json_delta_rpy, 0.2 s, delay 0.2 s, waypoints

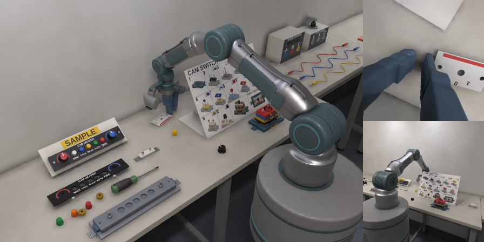R 716 118 15, -1 -10 -100, -37 93 -9, 14. Base. Camera -475 775 956, 69 -42 -59, -52 -86 0

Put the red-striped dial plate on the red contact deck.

{"arm": {"position": {"x": -9.9, "y": 23.1, "z": 0.3}, "rotation": {"roll": 0.0, "pitch": 0.8, "yaw": -1.0}}, "base": {"forward": -0.1, "left": 0.4, "turn_left": 0.0}}
